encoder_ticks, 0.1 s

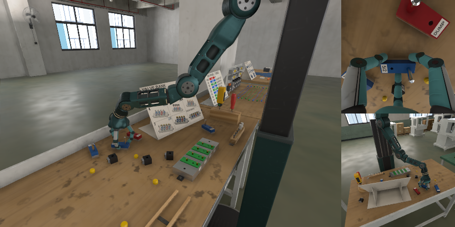R joints -33 25 57 -28 -51 -133, 513 234 28, 0 0 -100, -100 4 0, 57, tips 0 -37 153, 32 18 152, -32 18 152. Torso joints 839. Base. Camera -92 733 493, 49 -78 -38, -85 -53 1
1672,2335,2695,1725,1468,538,57,0,-37,153,32,18,152,-32,18,152,839,0,0,2048

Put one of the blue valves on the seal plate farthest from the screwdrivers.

1672,2334,2695,1725,1468,538,51,0,-32,153,28,16,152,-28,16,152,839,0,0,2048
